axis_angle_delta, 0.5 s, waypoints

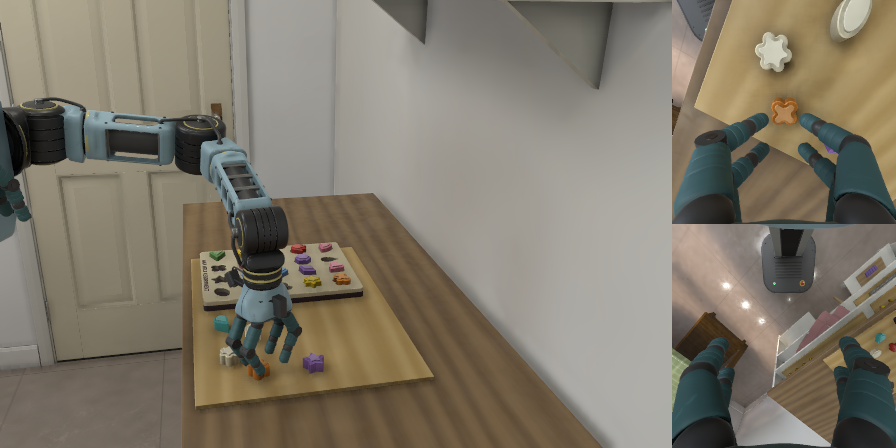R 282 -38 1220, 0 0 -100, 0 100 0, 112, tips 19 -66 131, 19 66 131, -19 66 131, -19 -66 131. L 541 241 952, 0 0 -100, 29 96 0, 31, tips 19 23 131, 19 -24 131, -19 -24 131, -19 24 131. Base. Camera 1051 -463 1513, -45 82 -36, 88 48 2

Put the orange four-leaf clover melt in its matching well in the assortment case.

right position: 0.0 0.0 0.0
left position: 0.1 0.0 -1.7; rotation: -0.30 -0.95 0.10 0.1; gripper: 3.2; thumb: 0.0 0.0 0.0; index: 0.0 0.0 0.0; middle: 0.0 0.0 0.0; ring: 0.0 0.0 0.0
base: 0.0 0.0 0.0
